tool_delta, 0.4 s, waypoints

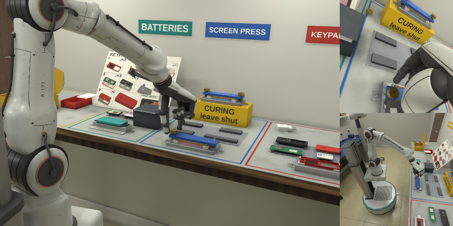R 24 402 1160, 0 100 0, 71 0 70, 24, tips 22 35 177, 22 99 178, 9 62 105, -14 57 94, -31 55 84. Base. Camera 463, 1 29 96, 100 -2 0

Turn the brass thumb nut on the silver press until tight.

R498498501501500487499t500501500i500500500m500500501r500500499l500500500 B500500500
